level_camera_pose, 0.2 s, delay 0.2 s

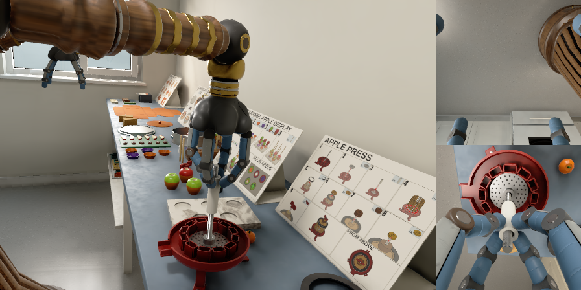R 17 254 619, -1 100 0, 94 0 -35, 19, tips 0 -18 178, 19 0 178, 0 20 179, -20 0 178. L -723 192 1498, 0 100 0, 92 0 -40, 195, tips 0 110 179, 110 0 179, 0 -110 179, -110 0 179. Base. Camera 479, 3 28 96, 100 -9 0
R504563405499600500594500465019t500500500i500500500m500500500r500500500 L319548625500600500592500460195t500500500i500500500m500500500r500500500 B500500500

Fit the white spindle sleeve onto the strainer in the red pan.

R504577405500600500594500465004t500511494i483502491m500481490r516500491
